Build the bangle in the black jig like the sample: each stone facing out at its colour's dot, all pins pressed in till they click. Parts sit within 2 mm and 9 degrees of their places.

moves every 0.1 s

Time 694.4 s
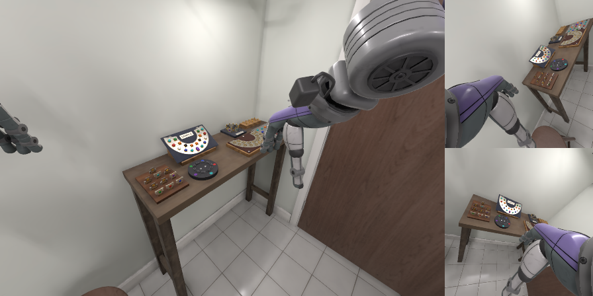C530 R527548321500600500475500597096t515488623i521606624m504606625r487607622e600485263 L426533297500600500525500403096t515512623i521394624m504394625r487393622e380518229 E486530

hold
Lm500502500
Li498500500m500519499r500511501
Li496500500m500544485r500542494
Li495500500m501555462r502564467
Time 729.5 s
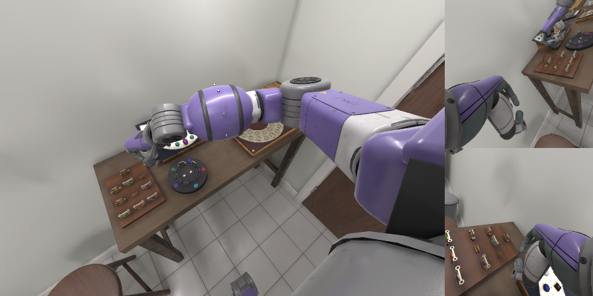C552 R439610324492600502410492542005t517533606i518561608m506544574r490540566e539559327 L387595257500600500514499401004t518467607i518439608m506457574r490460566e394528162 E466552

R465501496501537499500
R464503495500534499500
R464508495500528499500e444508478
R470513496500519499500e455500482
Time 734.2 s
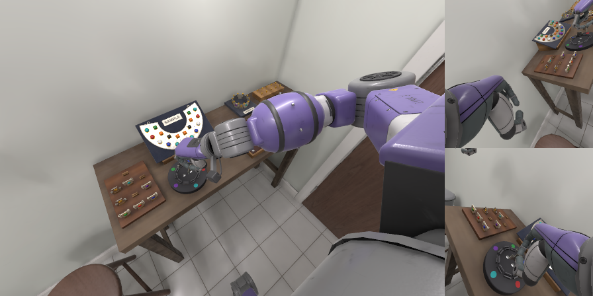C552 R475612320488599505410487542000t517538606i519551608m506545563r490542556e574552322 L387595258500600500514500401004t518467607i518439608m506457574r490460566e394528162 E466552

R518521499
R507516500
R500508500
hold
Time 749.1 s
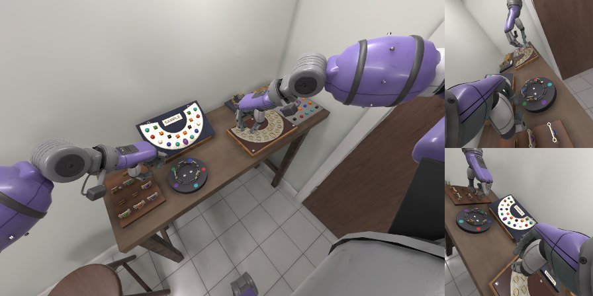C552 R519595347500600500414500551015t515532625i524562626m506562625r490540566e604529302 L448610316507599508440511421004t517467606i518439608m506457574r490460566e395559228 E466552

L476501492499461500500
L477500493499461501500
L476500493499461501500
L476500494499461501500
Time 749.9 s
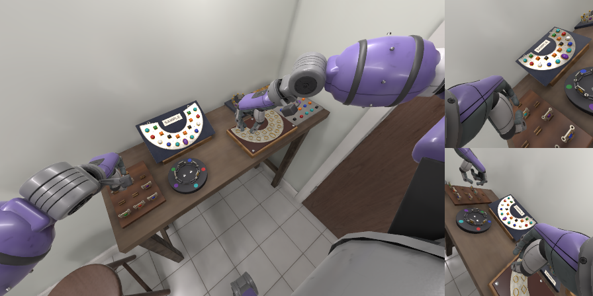C552 R519595347500600500414500551015t515532625i524562626m506562625r490540566e604529302 L428610309498600508542508409004t517467606i518439608m507457574r490460566e398569219 E466552

L471508492499472500500
L476513493499481500500
L485514496499490500500
L494511498499496500500
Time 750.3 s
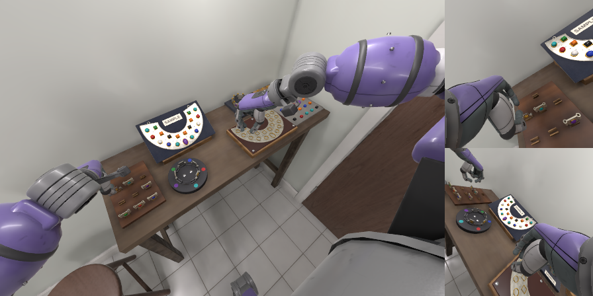C552 R519595347500600500414500551015t515532625i524562626m506562625r490540566e604529302 L418614306496600506566507425004t517467606i518439608m507457574r490460566e399572219 E466552

L499506500
hold
hold
hold
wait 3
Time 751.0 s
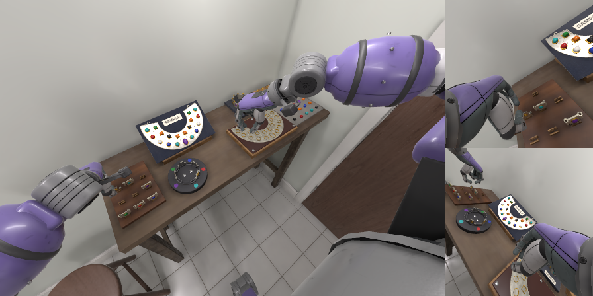C552 R519595347500600500414500551015t515532625i524562626m506562625r490540566e604529302 L418615306496600505567507426004t517467606i518439608m507457574r490460566e400572219 E466552

L501506500
L501513500
L501517499
L500515499
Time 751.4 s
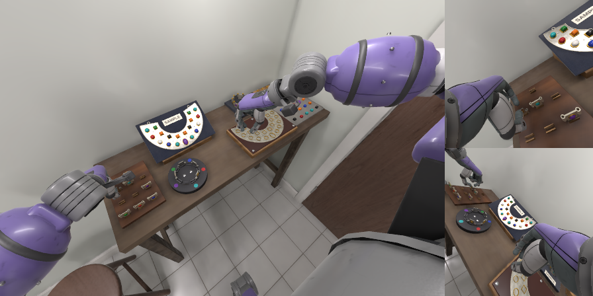C552 R519595347500600500414500551015t515532625i524562626m506562625r490540566e604529302 L418620306496600505567507426004t517467606i518439608m507457574r490460566e401574218 E466552

L500510500
hold
hold
hold
Lt500495500i500505500
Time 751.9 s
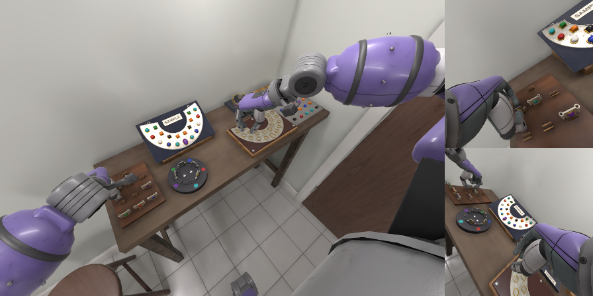C552 R519595347500600500414500551015t515532625i524562626m506562625r490540566e604529302 L418622306496600505567507426004t517467606i518439608m507457574r490460566e401575218 E466552

hold
Li501505500
Li501505500
Li501505500
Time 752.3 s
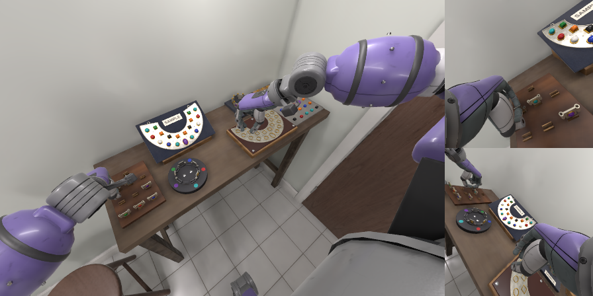C552 R519595347500600500414500551015t515532625i524562626m506562625r490540566e604529302 L418622306496600505567507426000t518462606i519446608m507457574r490460566e401575218 E466552

Lt500499500i500504500
Lt500501500
Lt500498498i500503498m500500499
Lt501495496i501506495m500500497r500500497
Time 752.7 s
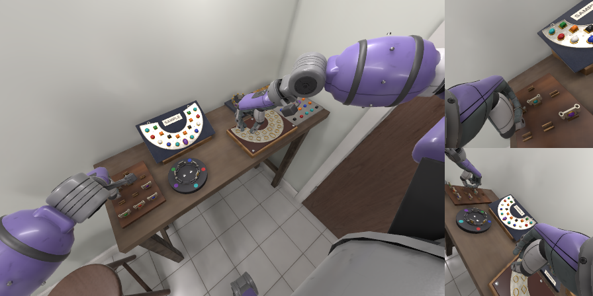C552 R519595347500600500414500551015t515532625i524562626m506562625r490540566e604529302 L418622306496600505567507426000t517462606i519448608m507457574r490460566e401575218 E466552

Lt501491495i502508494
L500494500t501492496m500500497r500500497
L500484500i502508495m500500497r500500497
L509474501500502501500t501492496m500500497e495491507
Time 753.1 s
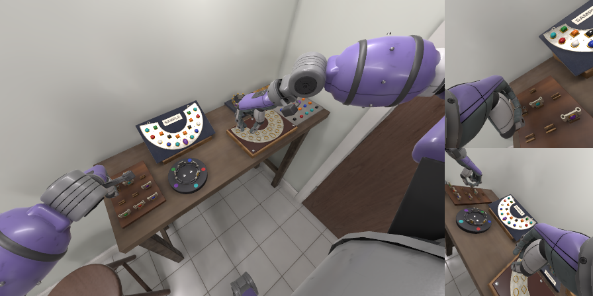C552 R519595347500600500414500551015t515532625i524562626m506562625r490540566e604529302 L418618306496600505567507426000t517462605i519448607m507456570r490460561e401574218 E466552

L524470503501505501500m500500497r500500497e498492514
L541475505501511501500m500500497r500499497
L552487507501517500500
L558497507501522500500m500500497r500499498
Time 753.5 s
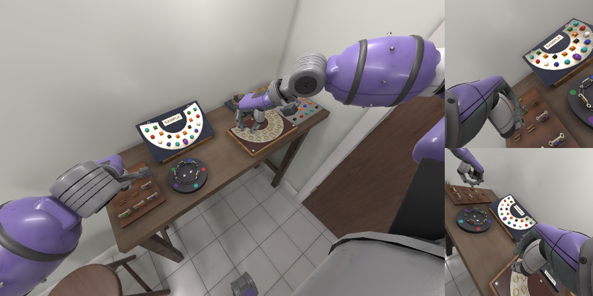C552 R519595347500600500414500551015t515532625i524562626m506562625r490540566e604529302 L435610309496600508552509415000t517462605i519448607m507456566r490459558e402573224 E466552

L557501507502524500500e511504516
L557500507502525500500m500500497r500499498e510503517
L558500508502524500500e513503520
L555506507502520500500e517507519
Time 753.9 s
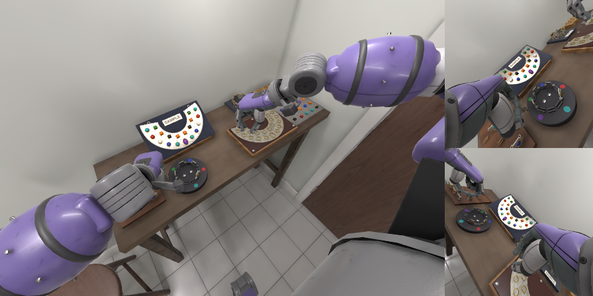C552 R519595347500600500414500551015t515532625i524562626m506562625r490540566e604529302 L459610312498599511521512403000t517462605i519448607m507456563r490458556e407575232 E466552

L546514506502514500500m500499499r500499499
L531520503501508500500
L515519501
L504513501500501499500
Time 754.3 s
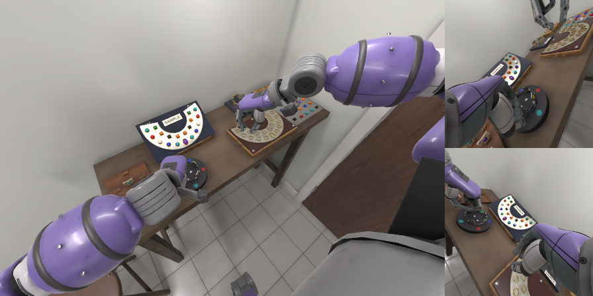C552 R519595347500600500414500551015t515532625i524562626m506562625r490540566e604529302 L470617313499599513511513401000t517462605i519448607m507455563r490457555e413579236 E466552

L499506500
hold
hold
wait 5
L500501501
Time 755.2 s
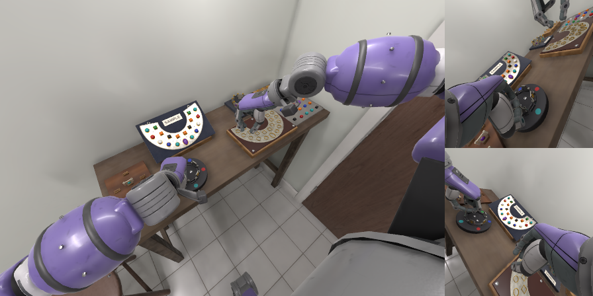C552 R519595347500600500414500551015t515532625i524562626m506562625r490540566e604529302 L470618313500599513511513401000t517462605i519448607m507455563r490457555e413580235 E466552

L501503501
L501505500
L500506500
L499506500
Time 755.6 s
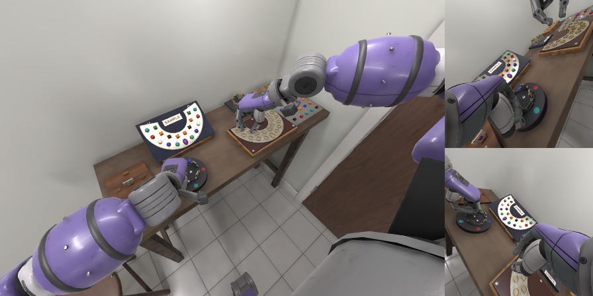C552 R519595347500600500414500551015t515532625i524562626m506562625r490540566e604529302 L470620313500599513511513401000t517462605i519448607m507455563r490457555e414580235 E466552

L500505500
hold
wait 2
Lt501495498i501505497
Lt500499500i500501500
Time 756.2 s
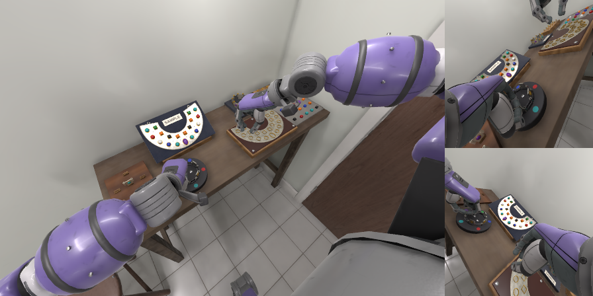C552 R519595347500600500414500551015t515532625i524562626m506562625r490540566e604529302 L470621313500599513511513401000t517462605i519448607m507455563r490457555e414581234 E466552

Lt500501500i500499500
Lt500502500i500498500
L500501500t500503500i500498500
Lt500503500i500497500
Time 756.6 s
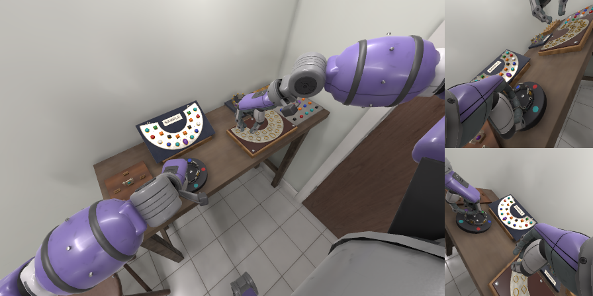C552 R519595347500600500414500551015t515532625i524562626m506562625r490540566e604529302 L470621313500599513511513401000t517464606i519446608m507455563r490457555e414581234 E466552

Lt500505501i499493500m500501503r500501503
Lt500503501m500501507r500501505
Lt500501500i499495500m499501509r500501506
Lr500501505
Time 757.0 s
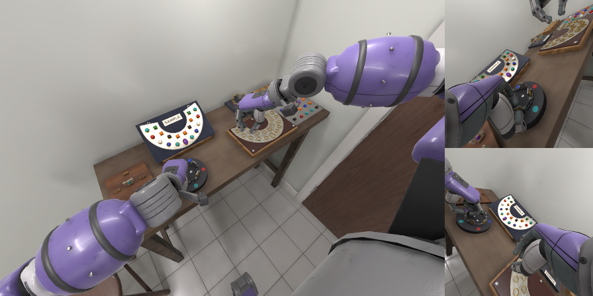C552 R519595347500600500414500551015t515532625i524562626m506562625r490540566e604529302 L470621313500599513511513401004t517467606i518439608m506457570r490458561e414581234 E466552

L500496500m500500505r500501505
L500487500m500500502r500501504
R497500498 L500474500m500500502r500501503e494490509
R489501493 L499459500e493484514
